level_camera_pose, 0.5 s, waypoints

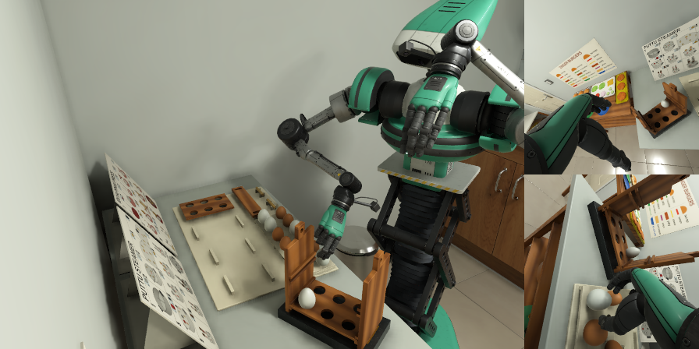R 157 756 989, -45 89 8, -18 0 -98, 50, tips 15 14 124, 24 79 126, 6 79 125, -10 40 66, -22 39 59. L 317 317 774, 0 100 0, 67 0 75, 96, tips 15 12 123, 21 -106 124, 4 -106 125, -13 -107 122, -28 -104 102. Base. Camera 829, -2 44 90, 100 4 0
R539689497455589508482500402050t500500500i500500500m500500500r500500500l500500500 L579579444500600500567500575096t500500500i500500500m500500500r500500500l500500500 B500500500

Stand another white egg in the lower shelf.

R539695497455589507482499402035t500509500i500495500m500493500r500500499l500501500 L579579443
